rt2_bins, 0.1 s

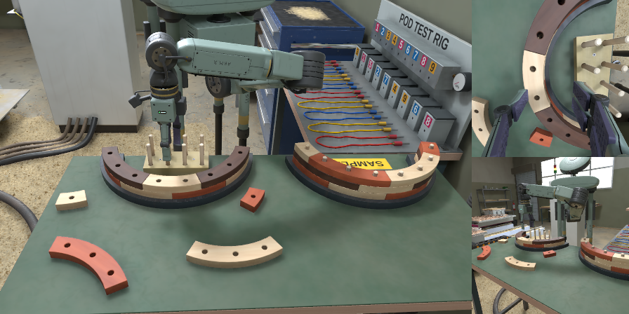R 495 -287 128, 0 0 -100, -88 47 0, 67. Base. Camera 1244 -490 636, -72 38 -58, 44 90 4

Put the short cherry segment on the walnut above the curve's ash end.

0 140 145 126 127 128 156 113 128 128 128
